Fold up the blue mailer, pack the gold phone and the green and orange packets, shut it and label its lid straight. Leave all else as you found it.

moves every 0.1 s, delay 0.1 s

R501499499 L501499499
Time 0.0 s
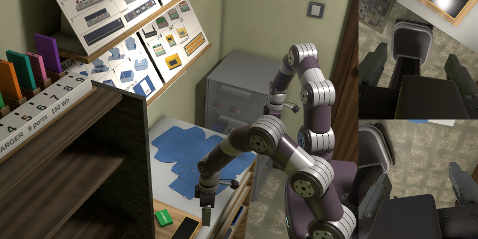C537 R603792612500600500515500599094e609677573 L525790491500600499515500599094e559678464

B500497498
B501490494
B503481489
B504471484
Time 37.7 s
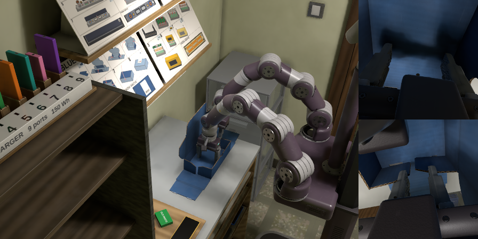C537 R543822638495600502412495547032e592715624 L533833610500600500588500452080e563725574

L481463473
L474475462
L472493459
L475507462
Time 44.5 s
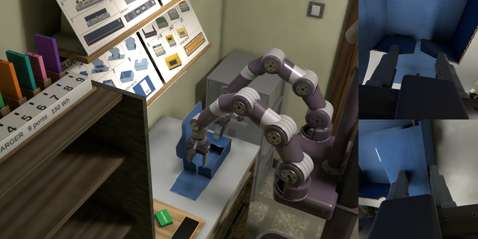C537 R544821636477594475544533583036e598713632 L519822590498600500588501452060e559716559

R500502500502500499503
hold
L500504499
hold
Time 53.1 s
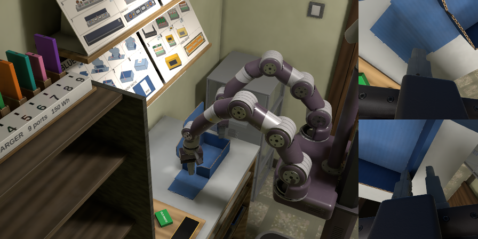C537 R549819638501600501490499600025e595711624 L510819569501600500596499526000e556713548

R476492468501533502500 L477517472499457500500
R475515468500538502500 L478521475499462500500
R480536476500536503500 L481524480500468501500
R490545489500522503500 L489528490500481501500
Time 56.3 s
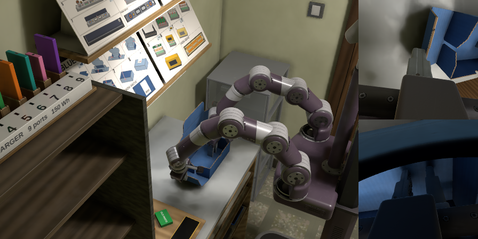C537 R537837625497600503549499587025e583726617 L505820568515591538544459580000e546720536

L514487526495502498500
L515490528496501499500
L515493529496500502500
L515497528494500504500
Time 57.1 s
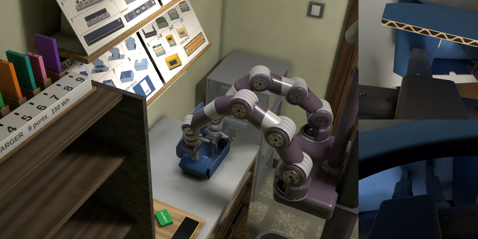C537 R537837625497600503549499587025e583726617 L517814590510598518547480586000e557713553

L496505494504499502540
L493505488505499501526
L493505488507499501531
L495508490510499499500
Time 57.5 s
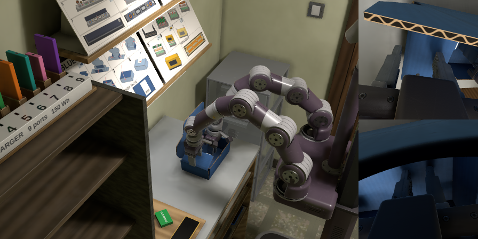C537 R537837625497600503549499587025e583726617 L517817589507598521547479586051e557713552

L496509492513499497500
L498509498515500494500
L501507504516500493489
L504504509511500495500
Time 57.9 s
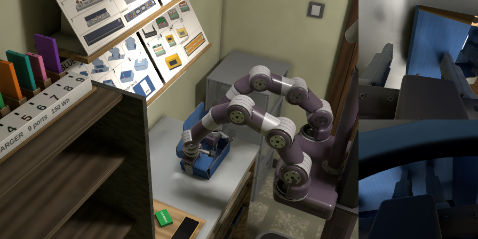C537 R537837625497600503549499587025e583726617 L515820586510592539544461581077e553716546

L506501510505500497490
L506502511
L506505510500500500485
L504509507497500502500
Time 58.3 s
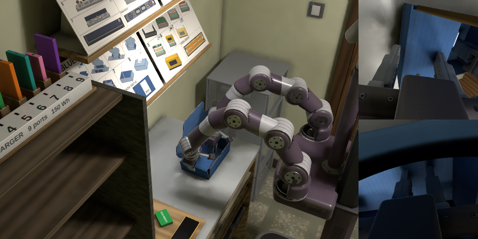C537 R537837625497600503549499587025e583726617 L517821590515586548542450576056e551719545

R503508500 L503514505492500504493
R503489501 L503518502481501509500
R502465502 L503519500472501513497
R501448504 L501515500473500514500
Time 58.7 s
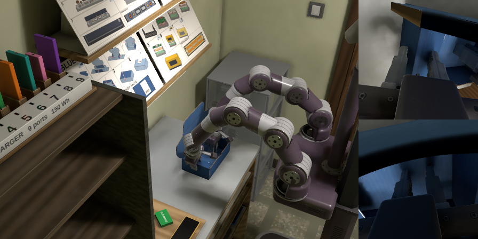C537 R538835625498600503549499587025e584724617 L519827592509593535545465582035e553719551

R503450503 L500515499478500513488
R502469501 L497510496486500510500
L496508492492500505490
L496508492496500502490
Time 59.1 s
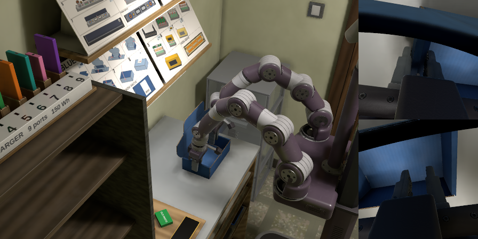C537 R538817626496600503549499587025e591713616 L518831592493600505549499587024e557719562

L498509494496500502490
L499513495496500502490
L499517495496500502490
L499520495496500502490
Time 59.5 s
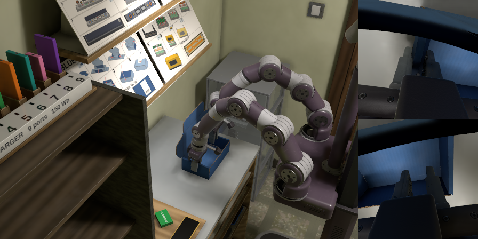C537 R538817626497600503549499587025e591713616 L518831591493600505549499587020e557720561

L499524495
L499527495
L498501501500500500500
hold
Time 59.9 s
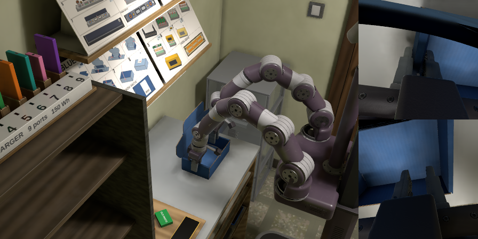C537 R539816625497600503549499587025e591713616 L517831591492600506549499587020e556720561

L497501500497500501492
hold
hold
hold
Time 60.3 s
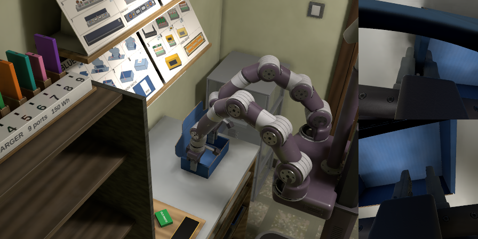C537 R538817626497600503549499587025e591713616 L516831591494600507549497587015e556720561

L500501499498500501512
hold
hold
L501499499
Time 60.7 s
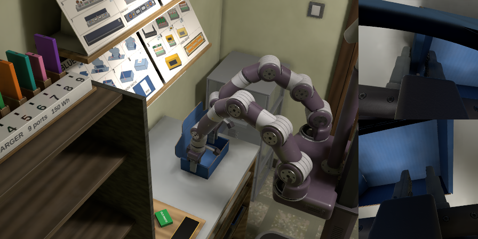C537 R538817626497600503549499587025e591713616 L517832591493600506548498587027e556720561

L501500499
L502504498497500501500
L503508497495500502500
L502509498495500502500
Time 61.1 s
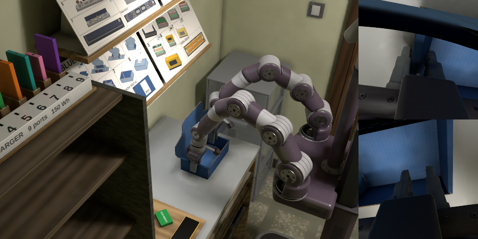C537 R538817626497600503549499587025e591713616 L517832591492600504549500587027e557720562

L501507499497500502500
L501504499
hold
hold
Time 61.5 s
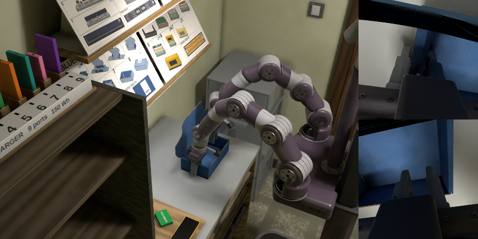C537 R538817626497600503549499587025e591713616 L517835590490600500549505587027e557722564

L501502499499500500490
L501501499499500500490
L501501499499500500486
L501501499
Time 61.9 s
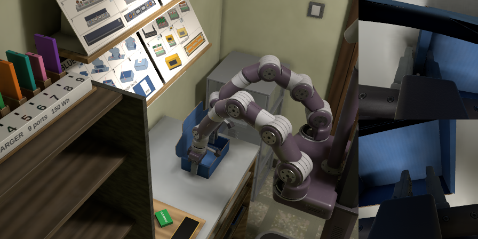C537 R538817626497600503549499587025e591713616 L517835591491600500549505587014e556722564

L501501499499500501500
hold
hold
L501503498498500502504
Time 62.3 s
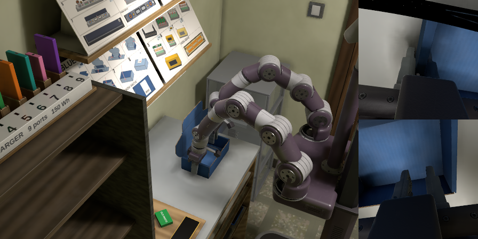C537 R538817626497600503549499587025e591713616 L517835591491600501549503587013e556722563

L501506498
L501509498
L501511498
L501513498
L501514498
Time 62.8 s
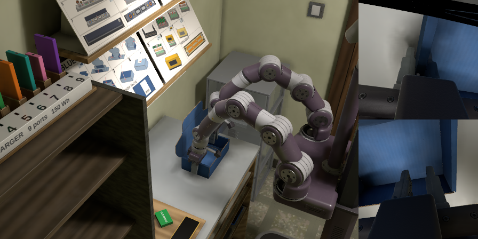C537 R538817626497600503549499587025e591713616 L517835591490600502549503587014e556723564

L501515498
hold
L501514497
hold
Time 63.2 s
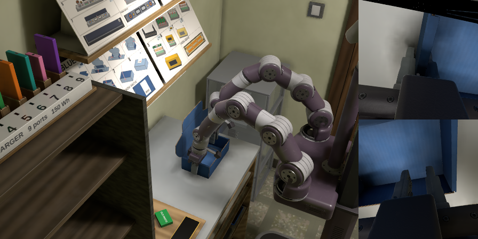C537 R538817626497600503549499587025e591713616 L517836591490599502549503587014e556723564

hold
hold
L502506497
L502502497496500500511
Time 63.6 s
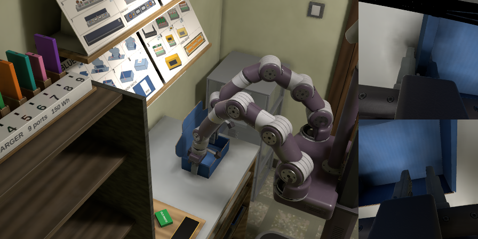C537 R538817626497600503549499587025e591713616 L517837591490599502549503587014e556723564

L502501498
L502501498497500500500
hold
hold
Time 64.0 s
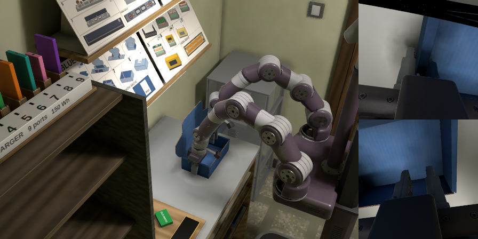C537 R538817626497600503549499587025e591713616 L517837590490600501548504587025e556723564

hold
R502498502500499500500 L501495499499500500500
R509489511500495500500 L501479500501500498500
R517481522500488500500 L502462501502500497500
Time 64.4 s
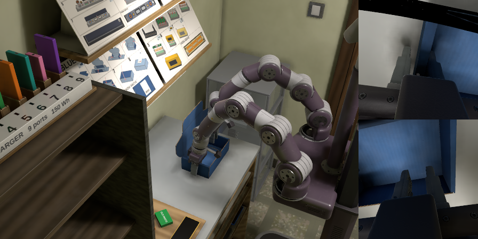C537 R538816627497600503547499588025e592713616 L517836590491600500548505587025e556723564

R525484527499477499500 L502455501501500497500
R530493527499466498500 L502458500499503497500
R530497528499461497500 L503474494497518496500
R528498528499461498515 L504493489496534495500
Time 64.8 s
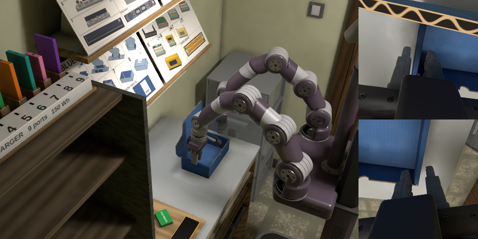C537 R549811638498600501510500600025e599707622 L518818591495600501553502585025e561713559

R521499526498461502500 L503505491497539496500
R512500523497461505500 L503510495498535498500
R507501523496462507500 L502512498499521499500
R505501523495462508500 L502512499500507500500
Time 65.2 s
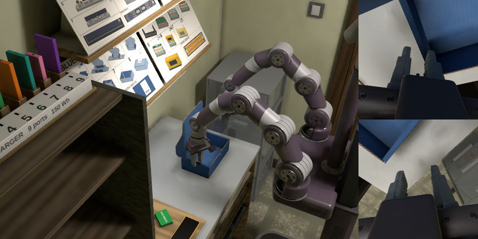C537 R556811650494600494452502588040e604705629 L519820587499600498589501546025e560713558

R504501524495461508500 L501510499
R503501522496464507500
R501500514498478505500 L501509498499500500500
R501500504499493502500
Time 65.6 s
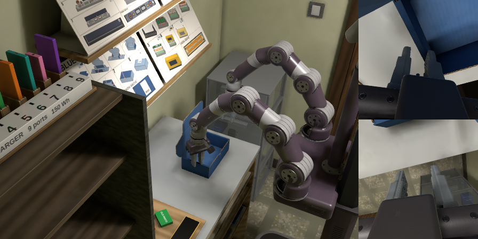C537 R558811660489598482414500551040e606708639 L519821588500600499590501544025e559714559

R500499500500499500500
hold
hold
hold
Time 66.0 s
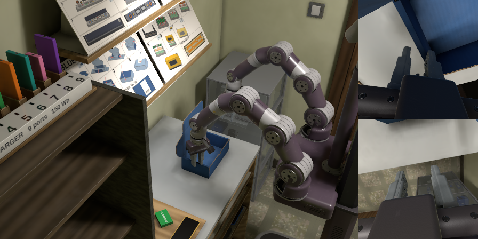C537 R558811660489598482413500549040e606709640 L519821588500600498590501543025e559714559

hold
R500499498
hold
hold
R499499499
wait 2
L502491492499503500540
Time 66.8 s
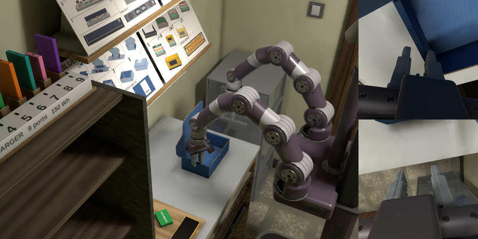C537 R558811660489598482413500549040e606708640 L519821588500600498590501543025e559714559

L503476483499509500540
L501475469500518501540
L501486453500526501517
L499494447500527500500
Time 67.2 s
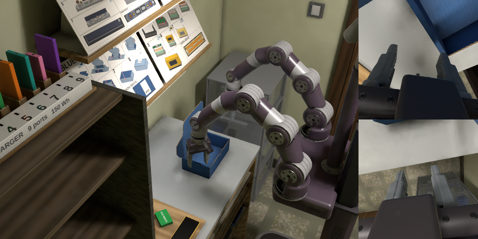C537 R558811660489598482413500549040e606708639 L519814578499600498597501524065e562708553

L495498447499525499500
L492499447499520500500
L491500447499515500500
L489501447499512500500
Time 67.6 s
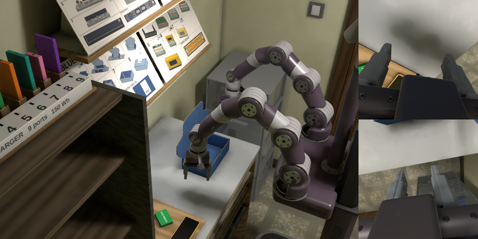C537 R558811660490598482413500549040e606708640 L517813555499600499599501489082e563704541

L488502447499511500500
L488502447498511500500
L488502448498511500500
L488502447499511500500
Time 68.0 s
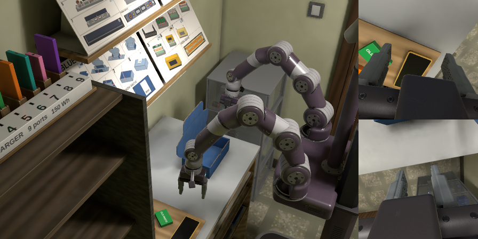C537 R558811659489598482413500549040e606708640 L512814533500600499596500472082e560704530

L487501448499511501500
L488502447499512501500
L489501451499511501500
L493500469499506500500
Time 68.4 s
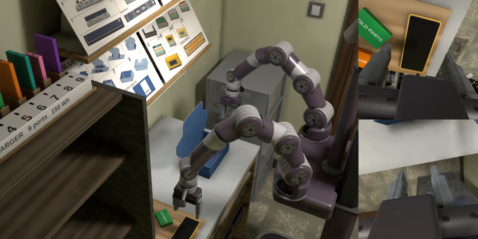C537 R558811659489598482413500549040e606708640 L507815510500600499589500455082e556707519

hold
L500499499
hold
hold
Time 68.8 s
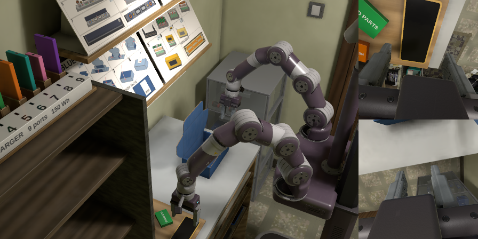C537 R558811660490598482413500549040e606708640 L505815505500600499588499452082e555709515

hold
L502499499
L503498499
L503498499
hold
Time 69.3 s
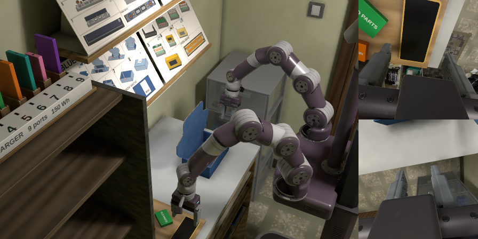C537 R558811659490598482413500549040e606708640 L505815505500600498588499452082e555708515

hold
hold
L500516499
L499533499
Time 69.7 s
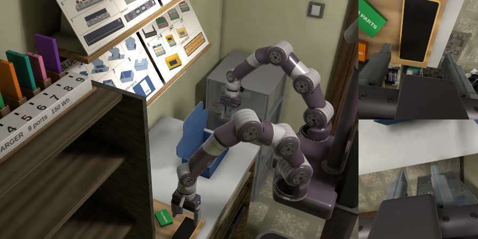C537 R558811659490598482413500549040e606708640 L505816505499600498588500452082e555708515

L498539499
L498537499
L500528499500499501500
L501517500
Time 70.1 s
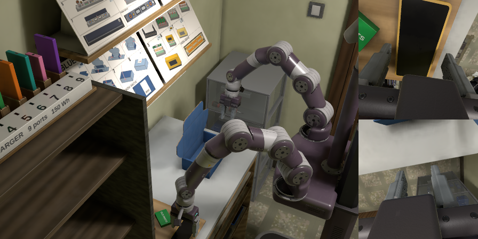C537 R558811659490598482413500549040e606708640 L505832504500600499588499452082e547718513

L502507500
hold
hold
L501499500500500500472
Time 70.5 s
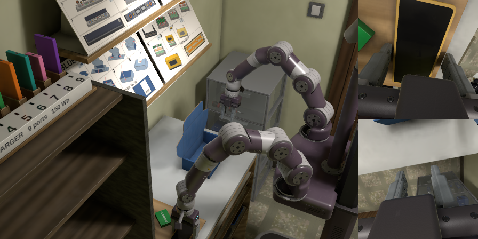C537 R558811659490598482413500549040e606708640 L505835504499600498588500453082e546721513

hold
hold
L501500500
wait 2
L501477501
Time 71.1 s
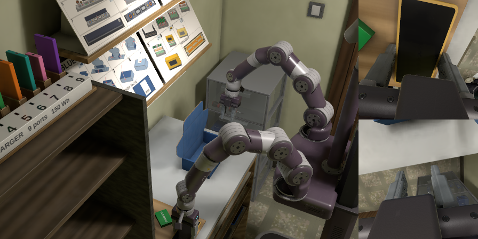C537 R558811659489598482413500549040e606708640 L505835504499600499588500453069e546721513

L502454503
L504447512
L507454523
L508470537
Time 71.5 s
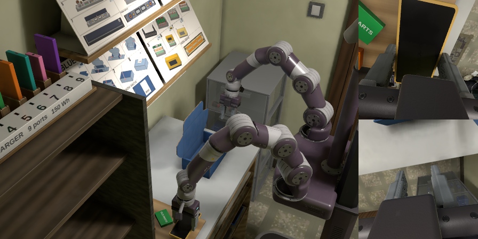C537 R558811659490598482413500549040e606708640 L505823505499600498588500453069e553711515

L510487549
L511495554
L511497555
L512497555
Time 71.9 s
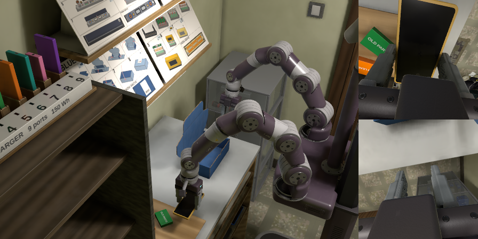C537 R558811660490598482413500549040e606708640 L509813525499600497588499453069e558705526

L512497555
L512497555
L512498555502500500500
L513498554
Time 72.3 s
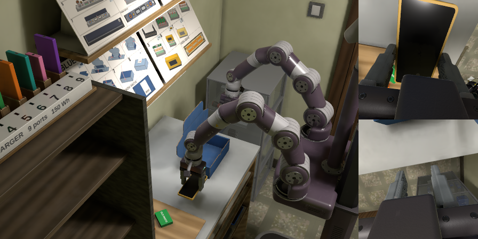C537 R558811659490598482413500549040e606708639 L513812549499600497588499453069e561705537

L514497554
L516498553
L518499553
L519499552
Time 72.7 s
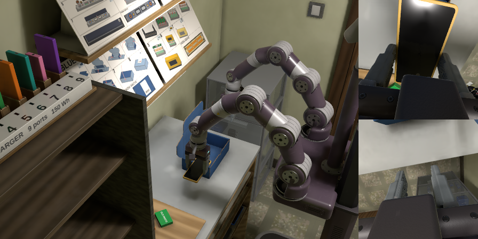C537 R558811660490598482413500549040e606708639 L519812572499600498588500453069e563706548

L520499552
L520499552
L520499552
L519499552
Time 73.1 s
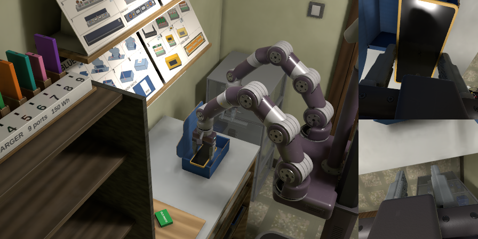C537 R558811660490598482413500549040e606708639 L527812595499600498588500453069e567709560

L516501549
L509514531
L503526510
L500532500
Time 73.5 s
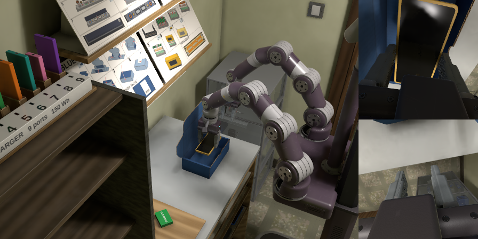C537 R558811660489598482413500549040e606708639 L532814613499600498588500453069e568716571

L500533499
L500533499
L500531499
L500524499
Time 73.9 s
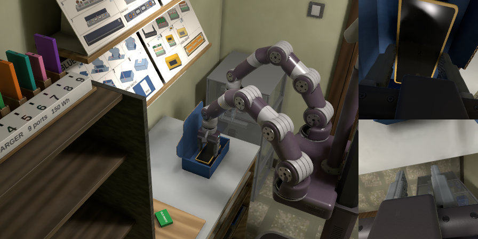C537 R558811660489598482413500549040e606708639 L532830614499600498588500453069e565724575

L501516499500500500510
L501507499501500500508
hold
hold
